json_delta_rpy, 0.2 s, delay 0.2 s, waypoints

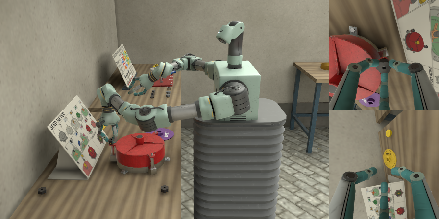R 557 -355 234, 79 -21 -58, -35 61 -71, 38, tips 0 -27 147, 23 14 146, -23 13 146. L 612 38 117, 0 0 -100, 99 14 0, 25, tips 0 20 145, 18 -10 146, -18 -10 146. Base. Camera 255 1487 844, 6 -93 -37, -100 -5 -3

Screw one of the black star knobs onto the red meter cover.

{"right": {"position": {"x": -0.3, "y": 0.9, "z": 0.6}, "rotation": {"roll": 0.6, "pitch": 0.3, "yaw": -0.4}, "grip": 0.26, "thumb": {"thumb_x": 0.0, "thumb_y": 0.4, "thumb_z": -0.8}, "index": {"index_x": 0.0, "index_y": 0.1, "index_z": 0.0}, "middle": {"middle_x": 0.0, "middle_y": 0.0, "middle_z": -0.2}}, "left": {"position": {"x": -0.8, "y": 0.2, "z": 2.7}, "rotation": {"roll": 0.0, "pitch": 0.1, "yaw": -62.3}, "grip": 0.07, "thumb": {"thumb_x": 0.0, "thumb_y": -24.1, "thumb_z": -14.0}, "index": {"index_x": -31.0, "index_y": 18.8, "index_z": -23.0}, "middle": {"middle_x": 32.0, "middle_y": 17.0, "middle_z": -23.0}}, "base": {"forward": 0.6, "left": 0.8, "turn_left": 0.0}}
